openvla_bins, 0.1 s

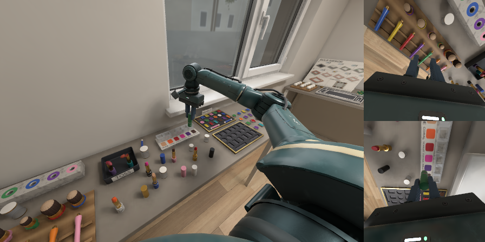R 42 -24 602, 0 82 57, -74 -38 55, 20. L -447 224 214, 0 81 59, 44 -52 73, 30. Base. Camera 468, 0 -82 -57

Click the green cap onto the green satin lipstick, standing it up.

121 125 140 129 121 123 0 128 128 128 128 128 128 69 128 128 128
